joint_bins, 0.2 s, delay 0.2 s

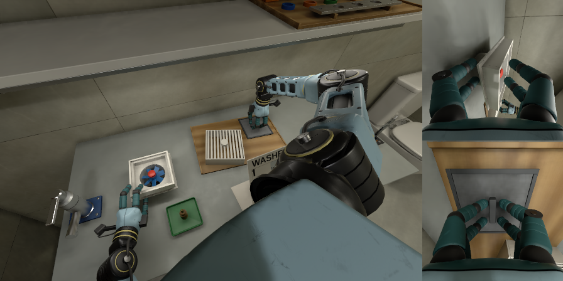R joints 39 82 -68 64 -82 61 9, 356 -630 30, 0 0 -100, -85 52 0, 16, tips 18 -15 131, 19 18 131, -19 16 131, -19 -18 131. L joints -24 -7 -23 108 -154 25 -45, 437 -39 68, 75 -56 -35, 28 -21 94, 52, tips 19 34 130, 19 -33 131, -19 -33 131, -19 30 130. Torso joints 811. Base. Head -46 52. Camera 104 -57 644, 43 -44 -79, -72 -70 0

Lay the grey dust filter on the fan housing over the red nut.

128 128 128 128 128 128 128 15 128 126 127 128 128 128 128 130 127 128 130 128 128 128 128 128 128 128 128 127 128 128 128 128 128 128 128 128 128 128 127 128 128 128 128 128 128 128
